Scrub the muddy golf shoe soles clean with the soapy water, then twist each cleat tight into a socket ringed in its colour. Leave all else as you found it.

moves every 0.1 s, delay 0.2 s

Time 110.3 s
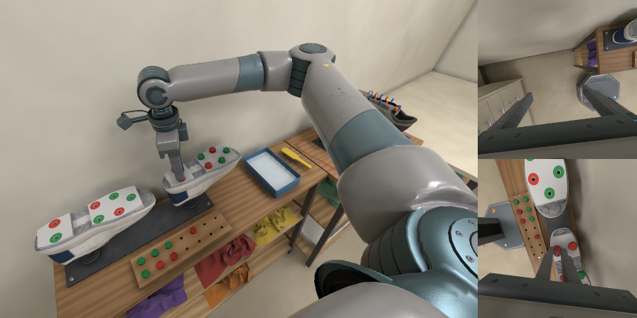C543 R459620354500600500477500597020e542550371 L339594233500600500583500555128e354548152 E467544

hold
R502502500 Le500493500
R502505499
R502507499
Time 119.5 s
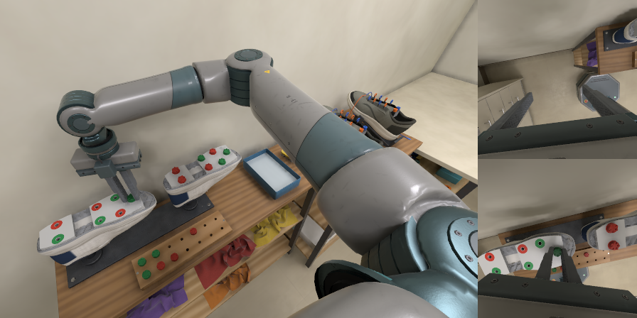C543 R428625337500600500600500503020e508551363 L339595233500600500583500555128e354548151 E467544

R501500500500546500500
hold
hold
hold
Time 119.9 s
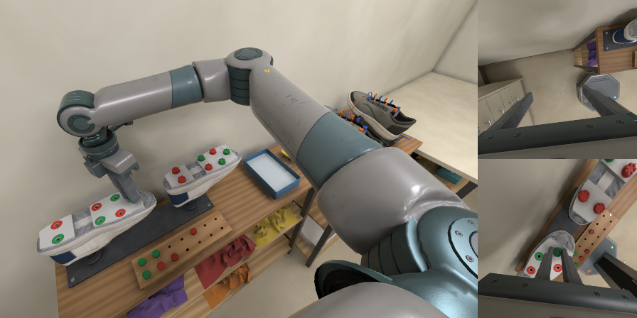C543 R428625337500600500586499449021e508550363 L339595233500600500583500555128e354548151 E467544

hold
hold
R501500499500501500510
hold
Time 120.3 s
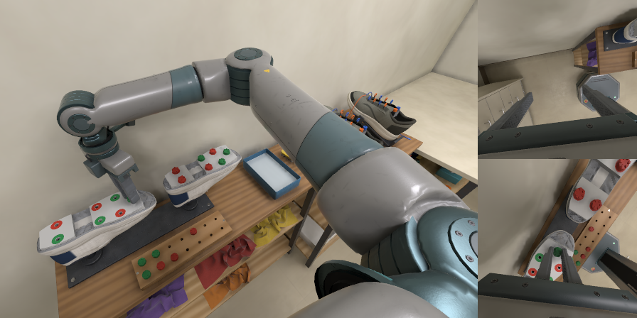C543 R428625337500600500584499446020e508550363 L339595233500600500583500555128e354548151 E467544

hold
R501499500
R503492498500494501500
R505479494500486501500
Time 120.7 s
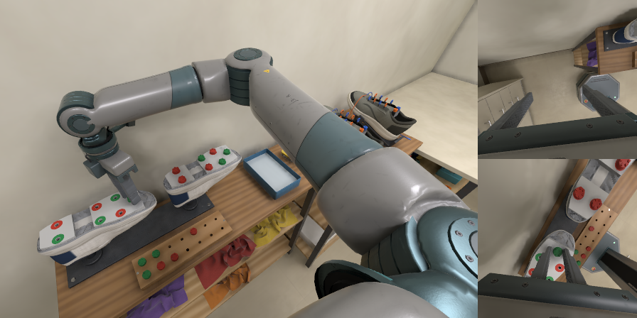C543 R428625337501600500584499445030e508550363 L339595233500600500583500555128e354548151 E467544

R512475484500476501500e503484500
R521482469500467500500
R528495459501462500500
R531505454500460500500
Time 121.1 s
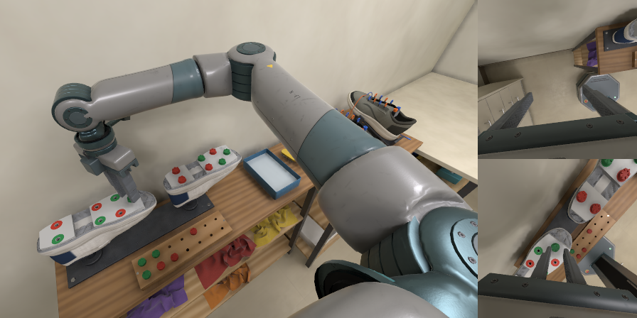C543 R430619332500600500594500466030e510546364 L339595233500600500583500555128e354548151 E467544

R527515459500459500500
R520527469500459499500
R513539479500459499500
R507549487500459499500e493530499
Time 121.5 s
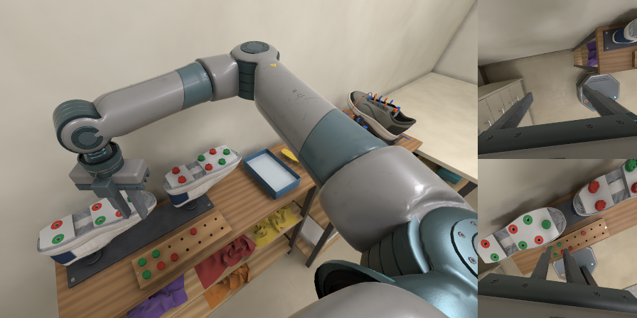C543 R439623318499600501599501513030e511549364 L339595233500600500583500555128e354548151 E467544

R503555492499459500500
R502557495499459500500
R502556496500464500500
R502553497500473500500
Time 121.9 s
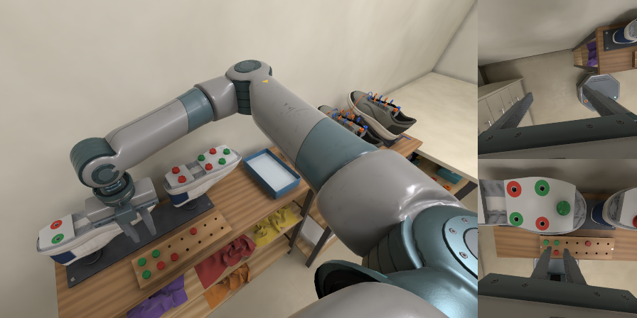C543 R441641315500600500581500558030e509560364 L339595233500600500583500555128e354548151 E467544

R501548497500484500500
R501543498e498525496
R501532499
R501518500501499501500
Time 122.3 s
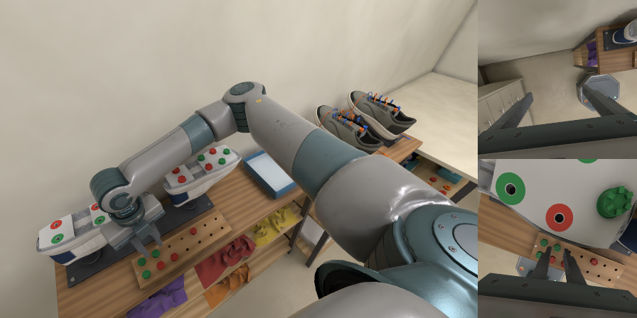C543 R441658314501600499565500576030e508571362 L339595233500600500583500555128e354548151 E467544

hold
hold
hold
R502499500500501500469
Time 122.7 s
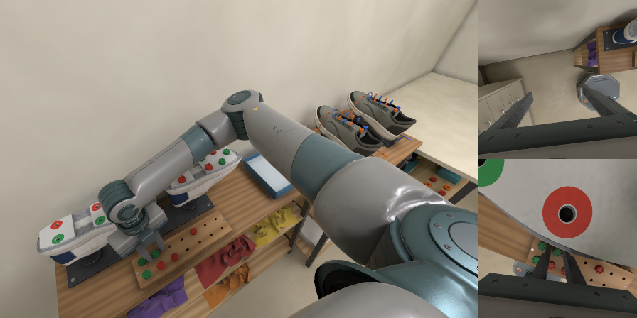C543 R441663314500600500564500577030e507573362 L339595233500600500583500555128e354548151 E467544

hold
hold
hold
R501496500
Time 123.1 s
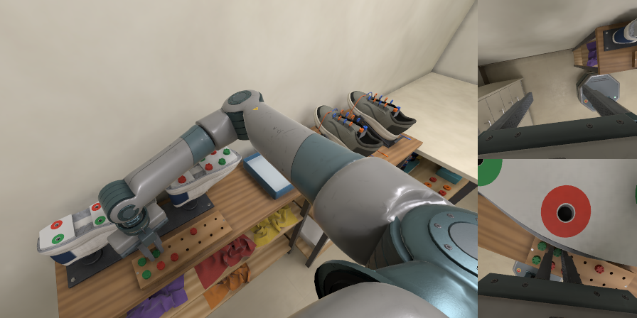C543 R441663314500600500564500576020e507573362 L339595233500600500583500555128e354548151 E467544

R501483500
R500467500500499500500
R499450499500497500500
R497439499500495500500
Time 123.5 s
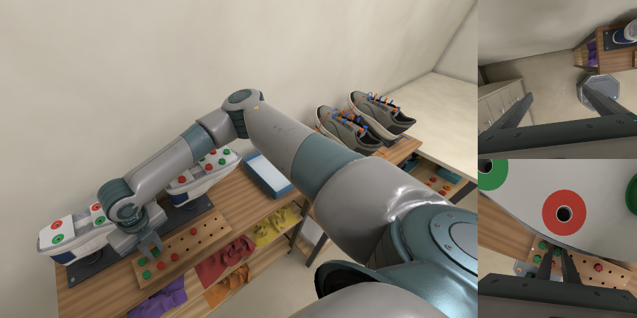C543 R441659314500600500564500576020e508571362 L339595233500600500583500555128e354548151 E467544

R495431499500493500500e497454502
R493427500500490500500
R489427503500489500500
R483432510499488500500
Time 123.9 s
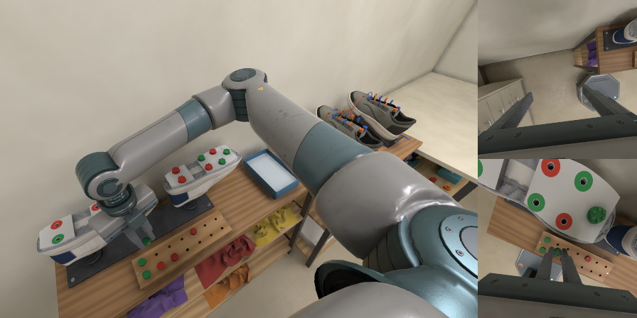C543 R439637314500600501558500581020e507556363 L339595233500600500583500555128e354548151 E467544

R473449525499488500500
R463469540500488500500
R455485550500489500500
R454495553501490500500e478501489
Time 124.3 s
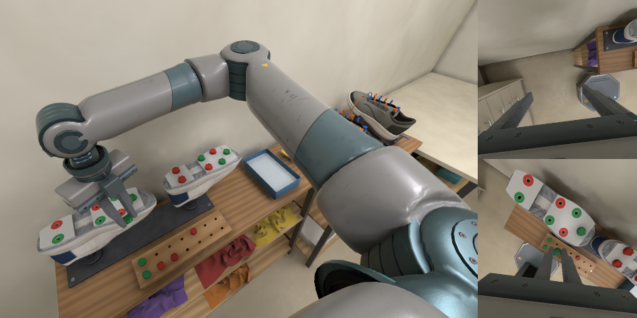C543 R430618321500600499546501589020e505546362 L339595233500600500583500555128e354548152 E467544

R463507543501492501500
R476516530502494501500
R489516516
R496510507
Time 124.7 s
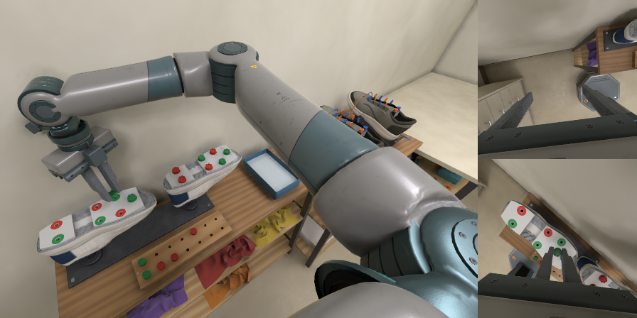C543 R418618335501600499538501593020e500546359 L339595233500600500583500555128e354548151 E467544

hold
hold
hold
hold
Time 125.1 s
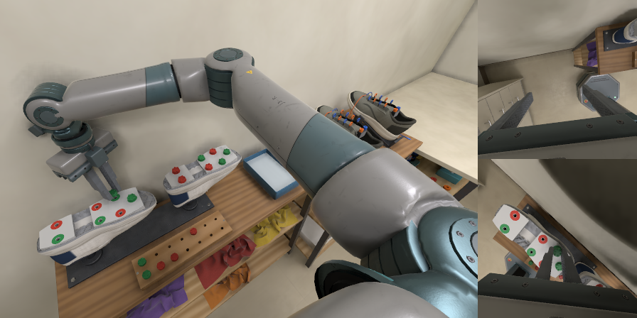C543 R415622338500600500536500593020e498549358 L339595233500600500583500555128e354548151 E467544

R502502499
R502505499
R502506499
R502506500
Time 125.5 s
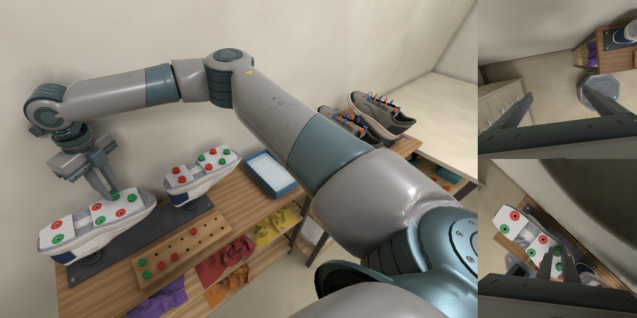C543 R415623338500600500536500593020e498550358 L339595233500600500583500555128e354548151 E467544

R501504500
R502503500500504500500
R501501500500522500500
R501500500500543500500e499500499
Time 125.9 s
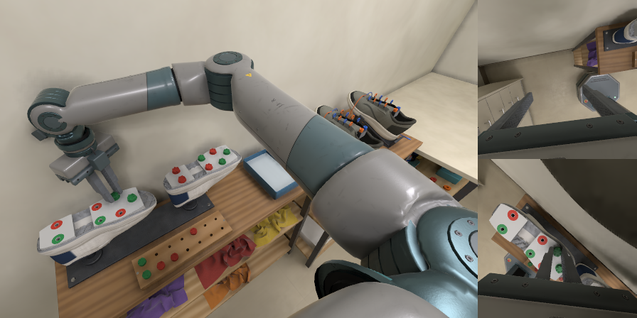C543 R415625338500600500537500593020e498551358 L339595233500600500583500555128e354548151 E467544

R501501500500559500500
R501500500500565500500e497497498
R501500500500567500500
R501500500500563501500
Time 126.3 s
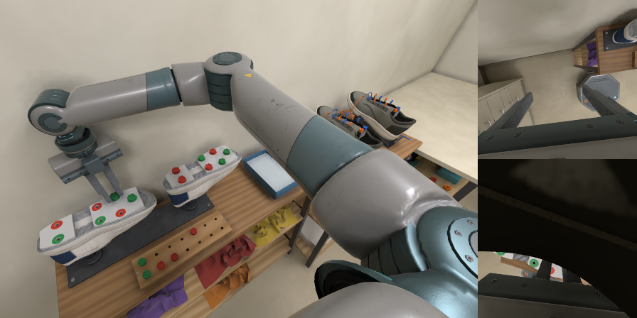C543 R415625338500600500582500558020e498551358 L339595233500600500583500555128e354548151 E467544

R501500500500545501500
R501500500500524501500
R501500500500509500500
hold
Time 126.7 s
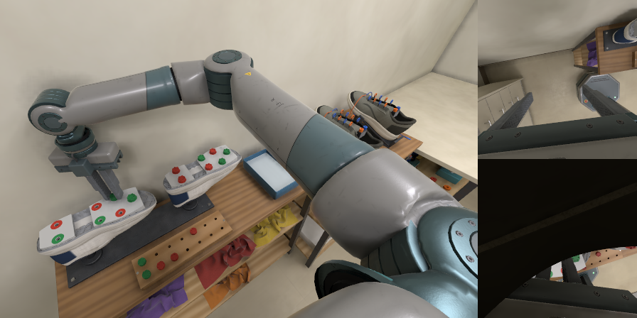C543 R415625338500600500600500506020e498550358 L339595233500600500583500555128e354548151 E467544

hold
hold
R501500500500500501510
R501500500500500501508
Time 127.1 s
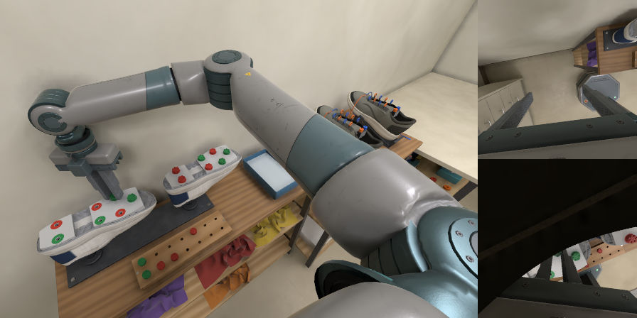C543 R415625338500600500600500502020e498550358 L339595233500600500583500555128e354548151 E467544

hold
hold
R502498499500488500500e496498498
R502498499500467500500
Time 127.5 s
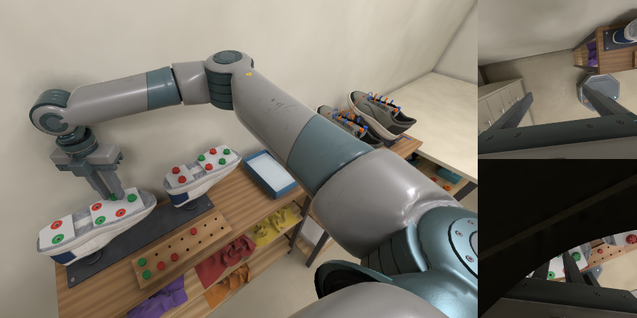C543 R415625338500600500600500501028e498550358 L339595233500600500583500555128e354548151 E467544

R501498499500447500500
R501499500500437500500e498504499
R502499500500434500500
R502499500500433500500
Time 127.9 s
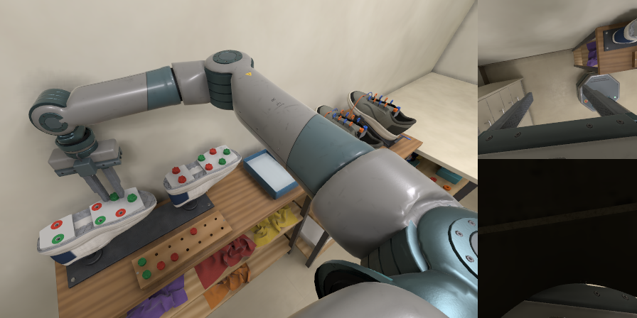C543 R415625338500600500587500549028e498550358 L339595233500600500583500555128e354548151 E467544

R502499499500444500500e498503499
R501499500500465500500
hold
hold
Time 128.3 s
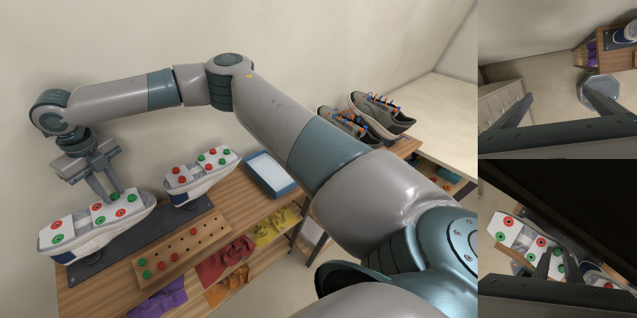C543 R415625338500600500539500592028e498551358 L339595233500600500583500555128e354548151 E467544

hold
hold
R502499499500500500472
hold
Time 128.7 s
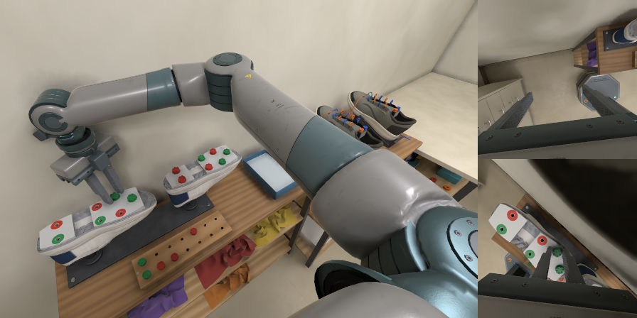C543 R415625338500600500536500593028e498551358 L339595233500600500583500555128e354548151 E467544

hold
hold
R502499500501504500500
R502499500501522500500
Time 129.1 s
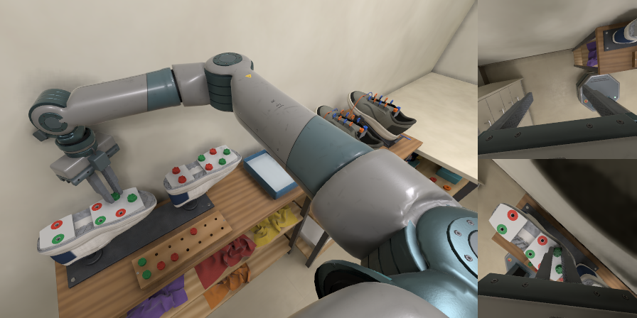C543 R415625338500600500536500593020e498551358 L339595233500600500583500555128e354548151 E467544

R502499500500543500500e499497499
R502500500500559500500
R502500500500565500500
R502499500500567500500
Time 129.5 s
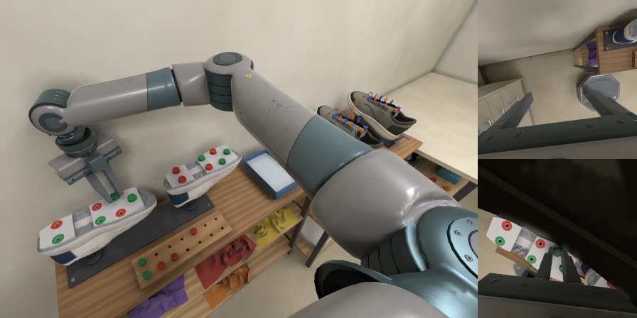C543 R415625338500600500562500579020e498551358 L340595233500600500583500555128e354548151 E467544

R502499499500564500500e496497498
R501499499501546500500
R501499500501525500500
hold
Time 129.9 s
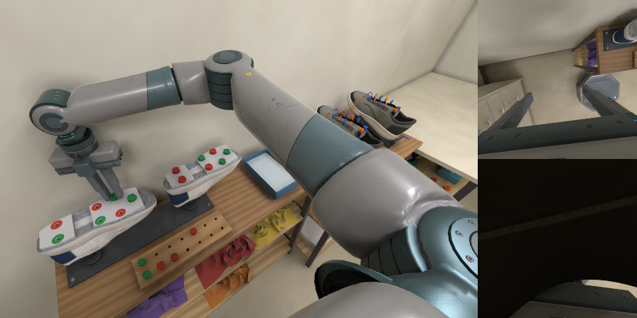C543 R415625338500600500599500510021e498549358 L339595233500600500583500555128e354548151 E467544

R501499500
hold
hold
R501499500500501500510
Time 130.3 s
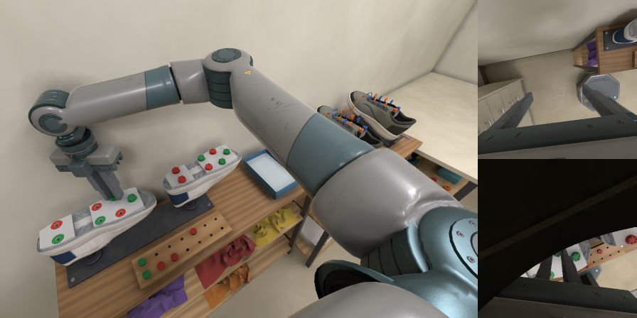C543 R415625338500600500600500503020e498549358 L339595233500600500583500555128e354548151 E467544

hold
hold
hold
R505492498500497501500
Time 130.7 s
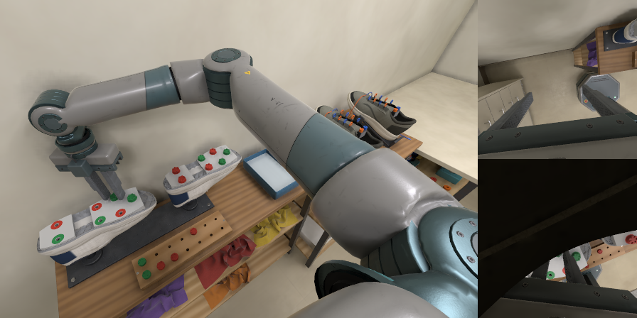C543 R415625338500600500600500502030e498549358 L339595233500600500583500555128e354548151 E467544

R510480496500493501500
R524475489500487500500
R544482480500482500500
R561493473500478500500
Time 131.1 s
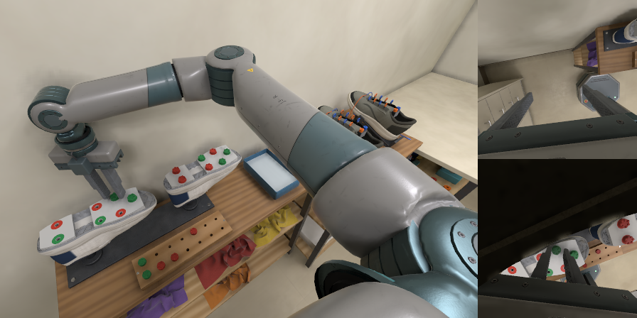C543 R418620336500600500600500509030e501546359 L340595233500600500583500555128e354548151 E467544

R570499469499477500500
R571508472499475499500e544503517
R568520480499474499500e543510515
R560537491500474499500
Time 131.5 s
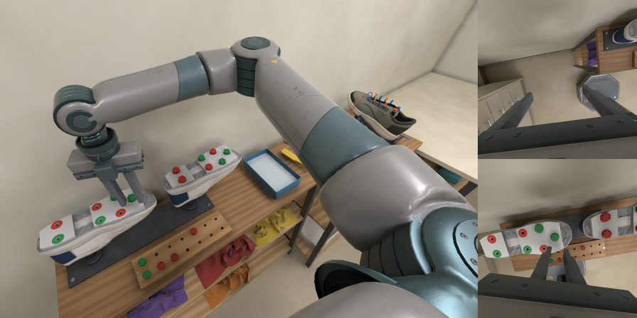C543 R439619327499600501594501534030e515546366 L339595233500600500583500555128e354548151 E467544

R550551503499474499500
R543561512499475499500
R538565517499476499500
R532563516500479499500e529536504
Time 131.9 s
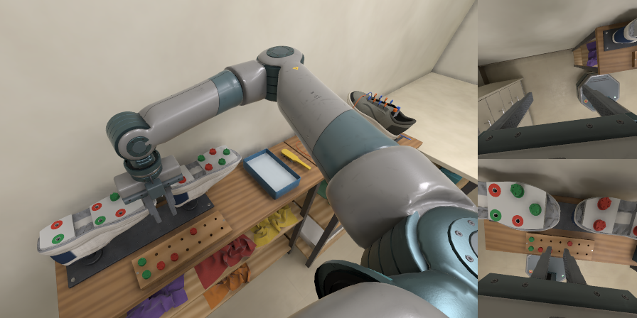C543 R456635327500600500579500561030e529555370 L339595233500600500583500555128e354548151 E467544

R524558511500485500500e520532501
R515550506501491500500
R508543503
R504531501
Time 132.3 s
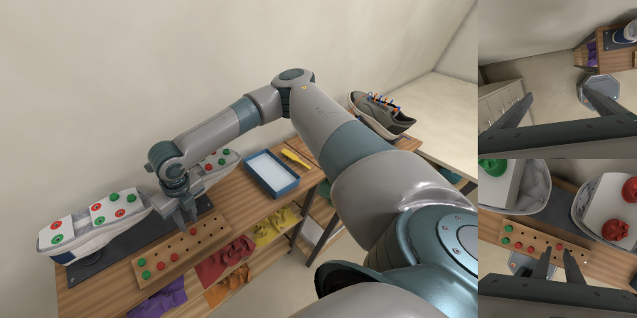C543 R465655331500600499565500576030e537566371 L339595233500600500583500555128e354548151 E467544

R502517500
hold
hold
hold
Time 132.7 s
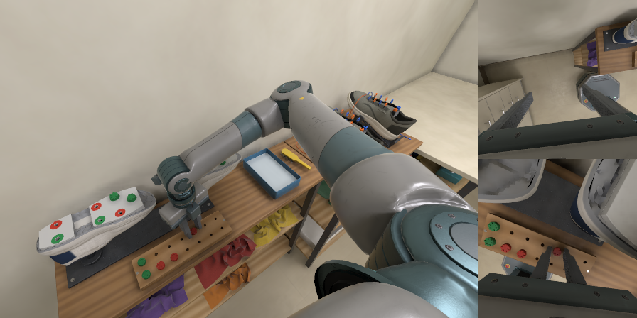C543 R466663331500600500564500576030e538571370 L339595233500600500583500555128e354548151 E467544

R501499500500500500470
hold
hold
hold
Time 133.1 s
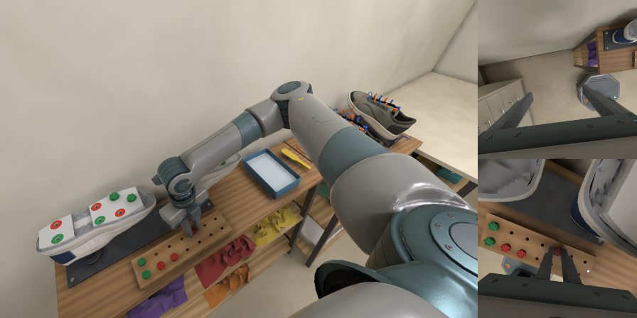C543 R466663331500600500564500576020e537571370 L339595233500600500583500555128e354548151 E467544

R501497499
R500484499
R499468498500499500500
R493454495500493500500
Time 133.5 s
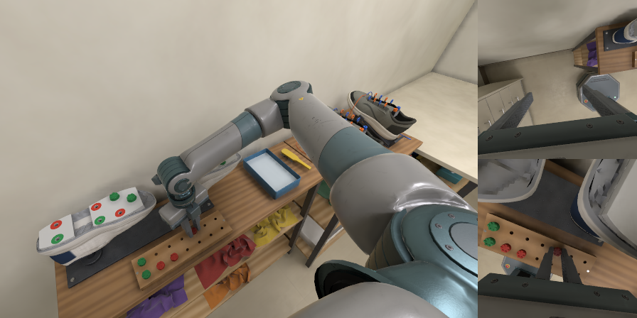C543 R466662331500600500565500576020e537571370 L339595233500600500583500555128e354548151 E467544

R485446490500486500500e484464501
R475442485500478500500e471460498
R468440481500473500500
R464439478500470500500
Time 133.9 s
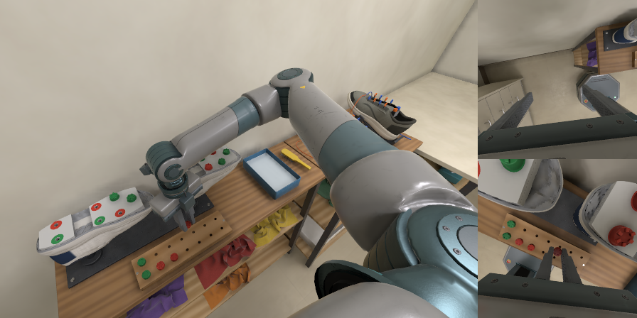C543 R461645329500600500554500584020e533560370 L339595233500600500583500555128e354548151 E467544

R462439478499469500500
R458445483499468500500
R452454490500467500500
R443469502500467500500
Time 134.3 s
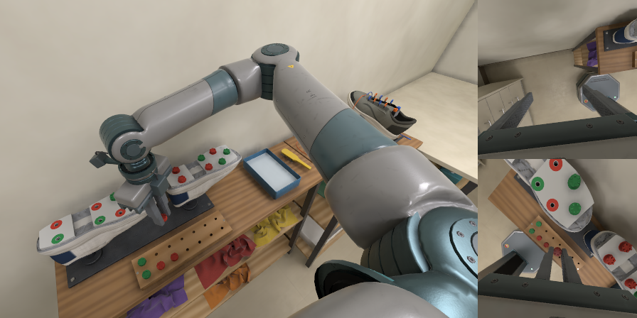C543 R448625322500600500520500598020e520547367 L339595233500600500583500555128e354548151 E467544

R439483511500469500500
R449502513500476501500e462505484
R466514510501484501500
R484516506501492502500
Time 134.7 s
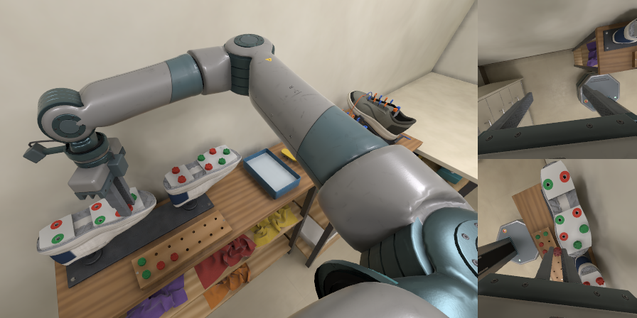C543 R429617324501600499485501599020e505544361 L339595233500600500583500555128e354548152 E467544

hold
hold
hold
hold
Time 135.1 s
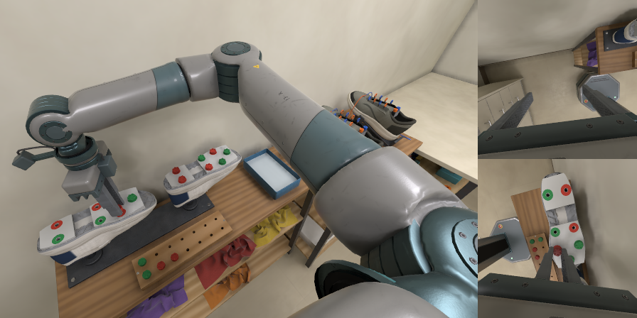C543 R424622325500600500478500597020e502547360 L340595233500600500583500555128e354548151 E467544

hold
hold
R502502500
R502504500
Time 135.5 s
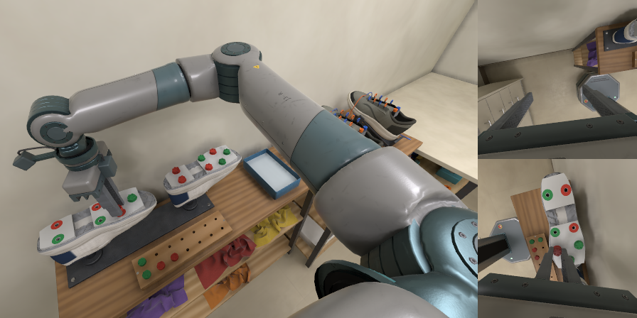C543 R424622325500600500478500597020e502547360 L339595233500600500583500555128e354548151 E467544

R502506500
R501506500
R501505499
R501503499500503500500
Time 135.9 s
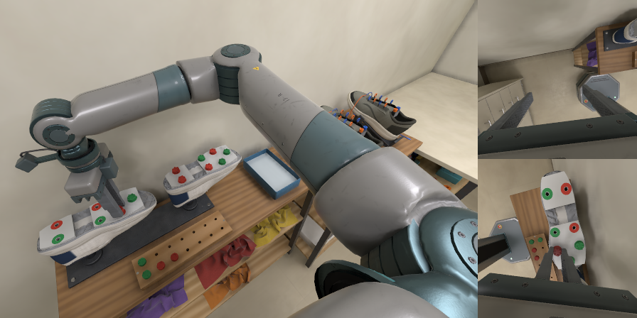C543 R424624326500600500478500597020e502548360 L339595233500600500583500555128e354548151 E467544

R501501500500522500500
R501501500500543500500
R501502500500559500500e498499499
R501502500500565500500
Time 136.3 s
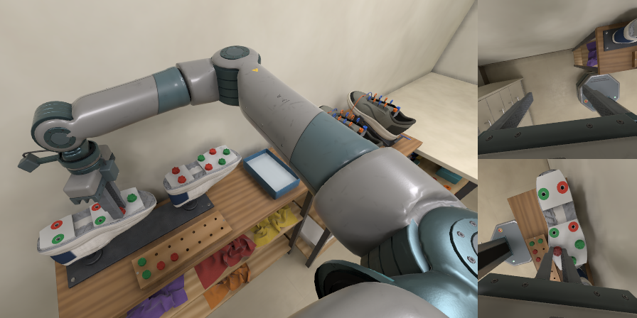C543 R424624325500600500498500600020e501549360 L339595233500600500583500555128e354548152 E467544

R501501500500567500500
R501501500500568500500e497496498
R500501500500568500500
R500501500500568500500
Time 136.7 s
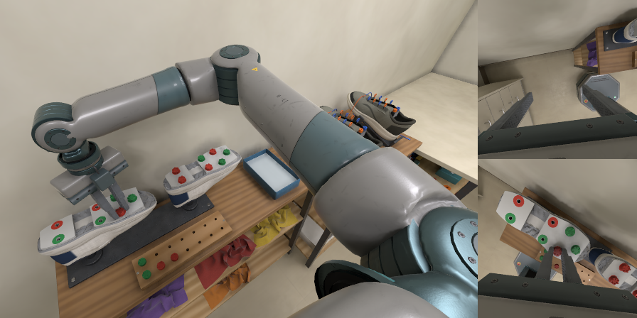C543 R424625325500600500568500574020e501548360 L339596233500600500583500555128e354548152 E467544

R500501500500568501500
R500501500500568501500e499496499
R500501500500568501500
R500501500500565500500
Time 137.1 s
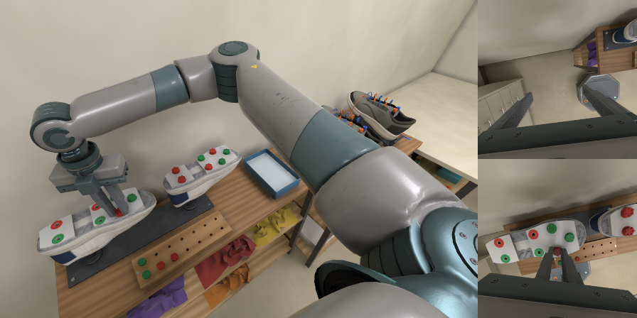C543 R424625325500600500599500513020e501546360 L339595233500600500583500555128e354548152 E467544

R500501500500547500500
hold
R501500500501510501500
hold
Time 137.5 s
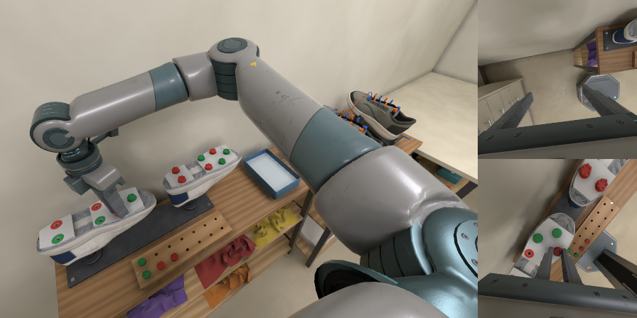C543 R424625325501600499586499448021e501545359 L339595233500600500583500555128e354548152 E467544

hold
hold
R501500500500501500510
hold
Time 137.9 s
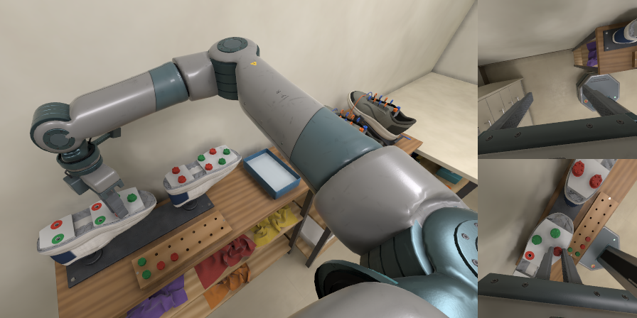C543 R424625325500600500584500446020e501545359 L339595233500600500583500555128e354548152 E467544

hold
hold
R503492498500495501500
R507480496500486501500
